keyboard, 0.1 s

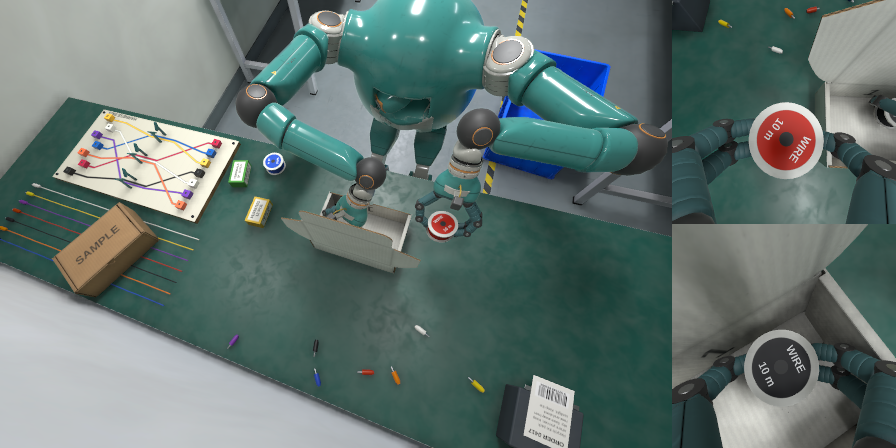R -84 796 297, -39 87 -31, -65 -1 76, 50, tips 0 -36 136, 12 32 131, -12 31 130. L 164 677 266, -17 87 -47, -94 1 35, 51, tips 0 36 135, 12 -32 132, -12 -30 131. Base. Camera 824, -11 91 39, 99 12 0

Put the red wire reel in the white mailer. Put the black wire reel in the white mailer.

R> x14 thumb 0 -5 3 index 0 2 0 middle 0 2 0 L> x15
